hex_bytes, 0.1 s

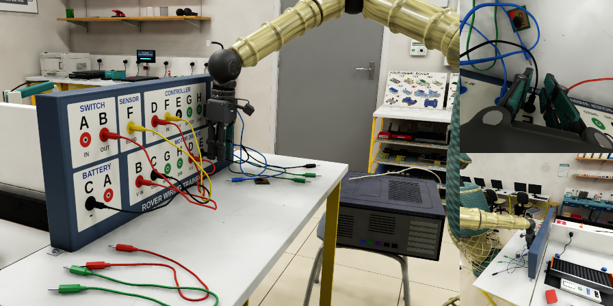R -25 293 1124, -5 100 2, -44 0 -90, 24. Camera 1233, 0 25 97, 100 -1 0

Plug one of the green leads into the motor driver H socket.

8257FC723800800800C90
